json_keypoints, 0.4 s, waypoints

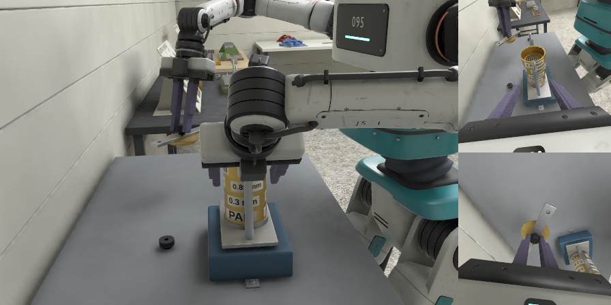R 509 -171 185, 21 26 -94, -77 63 0, 23. L 453 223 207, -14 -76 -64, -98 18 0, 81. Base. Camera 612 837 473, -20 -92 -34, -97 23 -4
{"right": {"points": [483.6, -202.6, 298.0, 526.0, -184.9, 185.0, 492.8, -157.8, 185.0]}, "left": {"points": [469.0, 313.6, 283.2, 402.9, 231.8, 206.5, 502.3, 213.6, 206.8]}, "base": [0.0, 0.0, 0.000]}

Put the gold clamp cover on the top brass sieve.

{"right": {"points": [490.5, -128.3, 355.6, 517.0, -95.1, 243.0, 498.5, -86.5, 243.0]}, "left": {"points": [478.4, 354.3, 237.8, 426.5, 270.3, 160.8, 497.2, 257.3, 160.8]}, "base": [-0.1, 0.0, 0.000]}
